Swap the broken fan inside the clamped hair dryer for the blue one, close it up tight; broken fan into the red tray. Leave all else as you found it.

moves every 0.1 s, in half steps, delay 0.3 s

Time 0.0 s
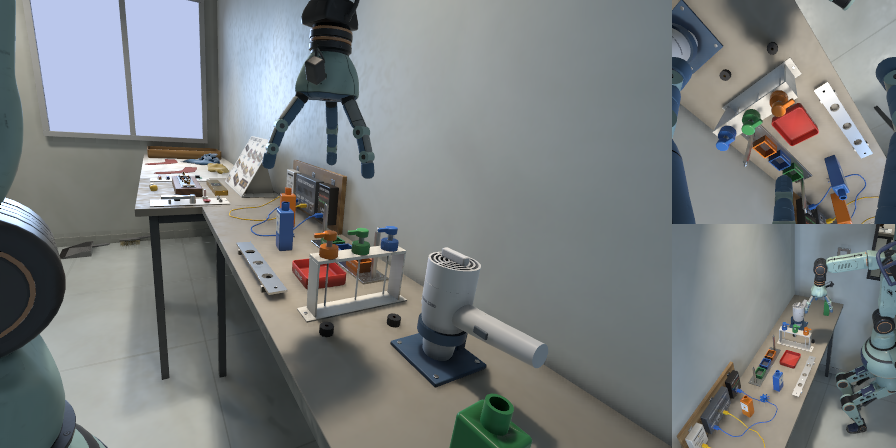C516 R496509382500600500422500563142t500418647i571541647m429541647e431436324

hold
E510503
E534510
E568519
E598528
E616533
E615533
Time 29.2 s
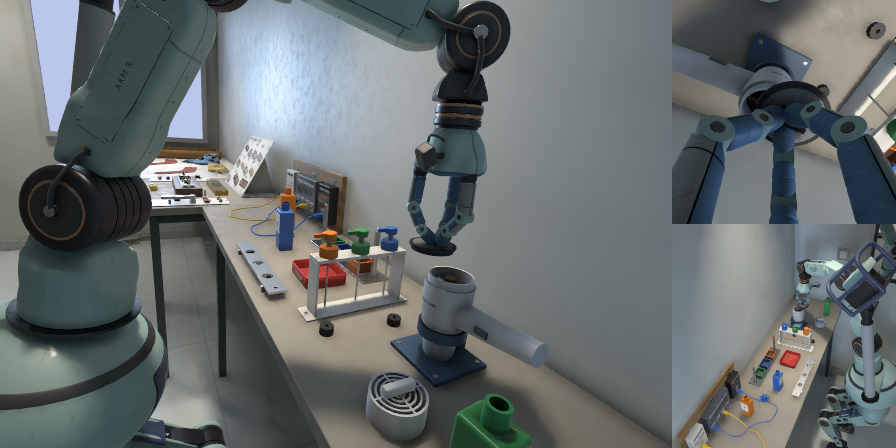C516 R534531365500600500469500595001t500492646i508504646m492504646e451444377

R422544488499556502500
R442570490500556500500
R468588494502552501500
R488596498501546503500
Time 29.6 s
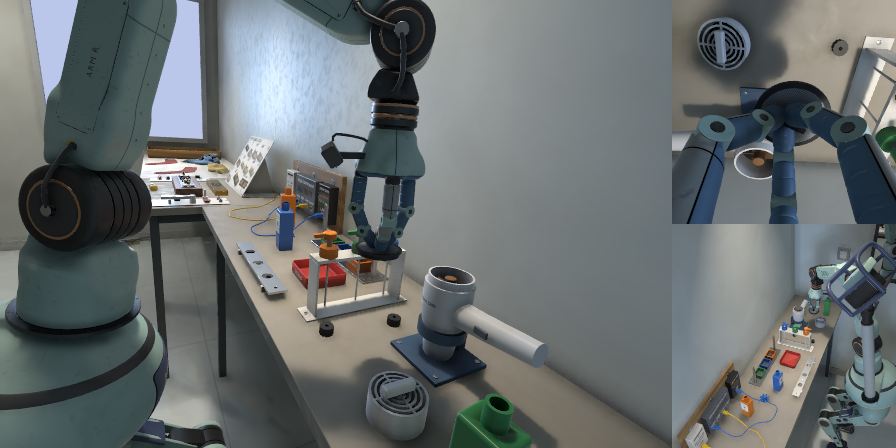C516 R514535362501600500509500600001t500492646i508504646m492504646e435439379

R500600500499532502500
R502598501500518500500
R500588500
R500576500
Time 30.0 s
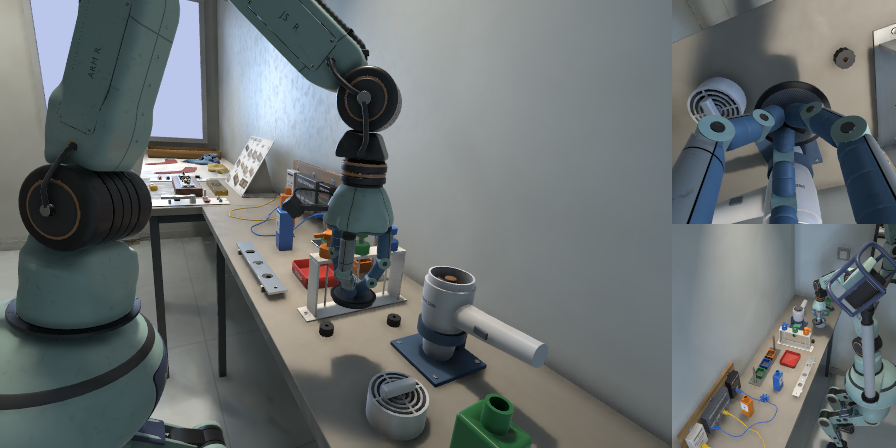C516 R510556361500600500542500591001t500492646i508504646m492504646e442441378

R500558500
R500540500
R499526502
R501518503t500507497i489495494m511496494
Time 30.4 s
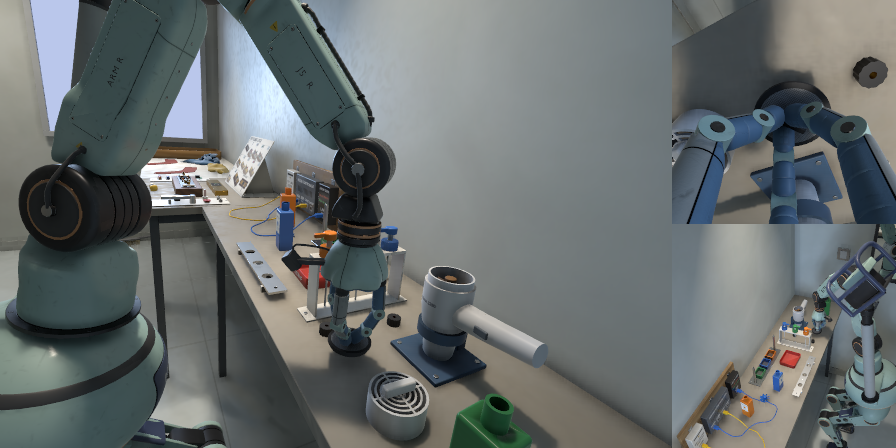C516 R510573361500600500545500589001t500492646i508504646m492504646e453445376

R502510501t500502499i496498498m504498498
Rt500499500i501500500m499500500
Rt500497500i503501500m497501500
Rt500495500i504502500m496503500
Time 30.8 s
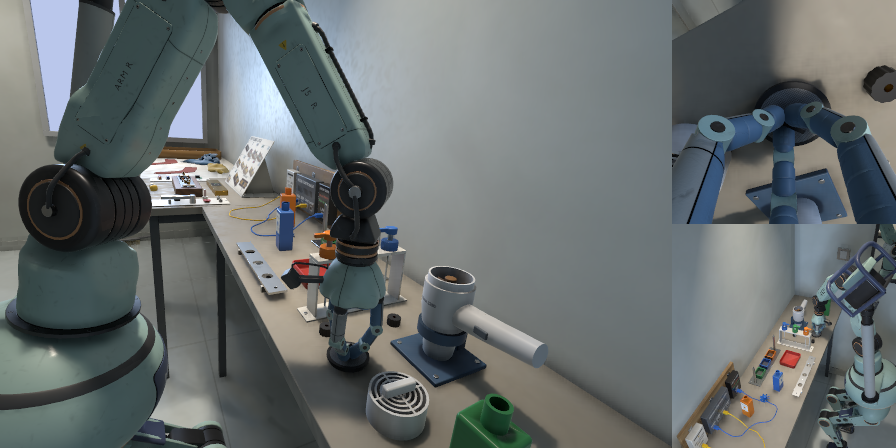C516 R510578361500600500545500590002t500492646i509504647m491505646e457447376

Rt500491500i507505500m493505500
Rt500493500i505504500m495504500
Rm497502500
hold
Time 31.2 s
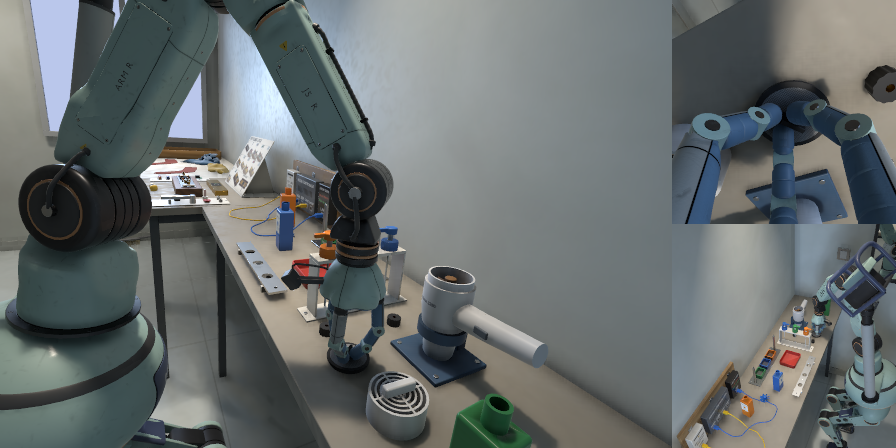C516 R510577361500600500545500590012t500486646i512506647m488507646e457447376

hold
R500494500
R498488499
R498480499
R500470500500502500500
